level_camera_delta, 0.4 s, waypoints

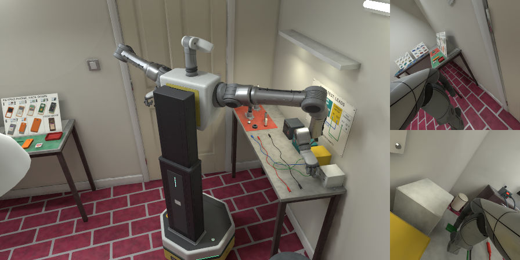R 597 1055 1144, 6 99 -9, 13 -10 -99, 1, tips 18 40 121, 18 67 123, 7 48 68, -11 47 60. L -368 912 1800, -5 100 8, 100 5 1, 15, tips 16 -29 122, 18 -73 124, 7 -47 80, -11 -43 71. Base. Camera 1894, -3 53 85, 100 5 0

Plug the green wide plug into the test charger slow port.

R511500501500500500499t501512495i502489495m500500500r500499501 L500500500500500500499t500500500i500500500m500500500r500500500 B500500500
